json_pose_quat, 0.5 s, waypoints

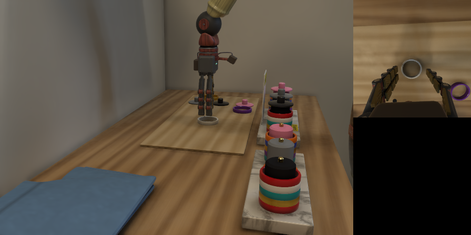R 619 -184 62, 0 0 -100, -9 -100 0, 84. Base. Camera 505 1030 372, 17 -95 -27, -98 -18 -1
{"arm": {"position": [0.619, -0.184, 0.062], "rotation": [0.002, -0.999, 0.047, 0.002], "gripper": 0.084}, "base": [0.000, 0.000, 0.000]}

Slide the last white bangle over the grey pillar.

{"arm": {"position": [0.620, -0.181, 0.029]}}
